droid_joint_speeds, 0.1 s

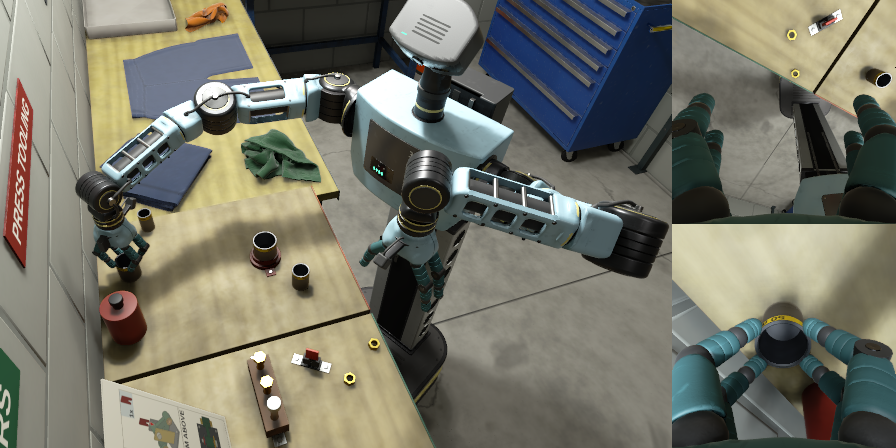R joints 93 39 -115 45 -71 76 63, 600 -398 922, 0 0 -100, -50 87 0, 32, tips 19 -25 130, 19 23 131, -19 22 130, -19 -24 130. L joints 142 51 -109 114 -52 98 -30, 369 184 1193, 0 0 -100, 0 -100 0, 112, tips 19 66 131, 19 -66 131, -19 -66 131, -19 66 131. Torso joints 721. Base. Camera 860 409 1878, -54 -41 -74, -67 74 7

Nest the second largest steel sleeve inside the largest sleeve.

[0.63, 0.67, -0.12, 1.54, -0.27, 0.10, 0.82, 0.85, 0.001, 0.010, -0.010, 0.000, -0.010, -0.010, 0.000, -0.011, -0.010, 0.000, 0.011, -0.010, 0.01, 0.01, 0.01, 0.02, 0.01, 0.00, 0.01, 0.00, 0.000, 0.000, 0.000, 0.000, 0.000, 0.000, 0.000, 0.000, 0.000, 0.000, 0.000, 0.000, 0.001, 0.000, 0.000, 0.00]
